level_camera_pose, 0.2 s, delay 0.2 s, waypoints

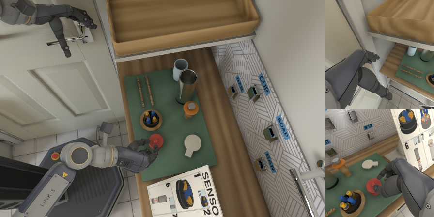R -21 719 160, 44 70 57, 80 0 -61, 7, tips 15 31 125, 15 63 125, 6 44 74, -10 40 66, -21 39 59. L -229 544 433, 38 90 -22, -49 -1 -87, 96, tips 15 12 123, 21 -106 124, 4 -106 125, -13 -107 122, -28 -104 102. Base. Camera 786, 2 93 37, 100 -2 0
R495680290544570557580500439007t500500500i500500500m500500500r500500500l500500500 L443636358538590478451499413096t500500500i500500500m500500500r500500500l500500500 B500500500

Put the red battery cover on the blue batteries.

R495680290544570557580500439085t500459499i505541499m499549551
